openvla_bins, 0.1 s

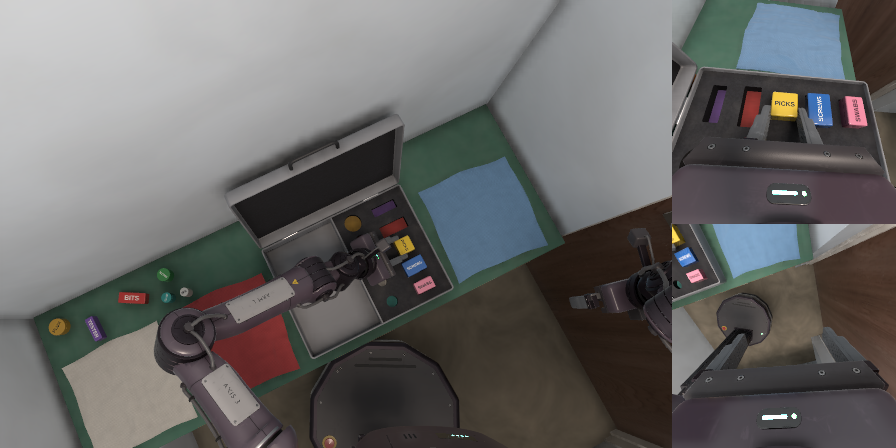R 503 131 969, 0 18 98, 97 -23 5, 110. L 148 60 1255, 67 -20 72, 44 88 -16, 37. Base. Camera 2110, 0 -18 -98

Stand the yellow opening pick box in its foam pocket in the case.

128 128 128 128 128 128 255 128 128 129 130 128 128 100 128 128 128
